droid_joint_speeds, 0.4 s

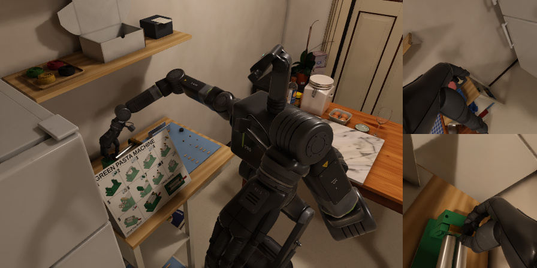R joints 51 90 -70 81 106 -35 -22, 412 -604 143, 0 -2 -100, 100 6 0, 18, tips 17 29 125, 21 64 126, 4 60 125, -10 41 62, -22 41 56. L joints 114 36 -48 63 63 -113 17, 515 322 622, 0 0 -100, -100 0 0, 96, tips 15 12 123, 21 -106 124, 4 -106 125, -13 -107 122, -28 -104 102. Torso joints 361. Base. Camera 746 514 1090, -50 -62 -61, -77 63 -2

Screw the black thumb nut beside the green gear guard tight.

[0.00, 0.00, 0.00, 0.00, 0.00, 0.00, 0.00, 0.75, 0.008, -0.041, 0.008, 0.000, 0.030, 0.005, -0.014, 0.019, 0.004, 0.000, 0.000, 0.000, 0.000, 0.000, 0.000, 0.00, 0.00, 0.00, 0.00, 0.00, 0.00, 0.00, 0.00, 0.000, 0.000, 0.000, 0.000, 0.000, 0.000, 0.000, 0.000, 0.000, 0.000, 0.000, 0.000, 0.000, 0.000, 0.000, 0.000, 0.000, 0.000, 0.000]
